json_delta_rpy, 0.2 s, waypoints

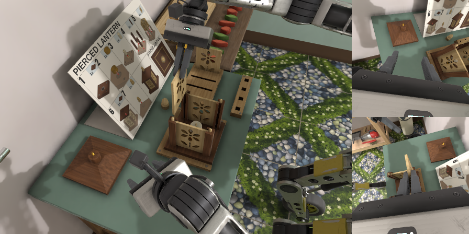R 602 3 284, 4 67 -74, 100 -5 0, 5. L 602 258 209, 62 -37 -70, -51 -86 0, 58. Base. Camera 451 463 746, 20 -56 -80, -95 -31 -2

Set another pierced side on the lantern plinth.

{"right": {"position": {"x": 0.0, "y": 0.1, "z": -3.7}, "grip": 0.00}, "left": {"position": {"x": -0.3, "y": 0.0, "z": 0.1}}}
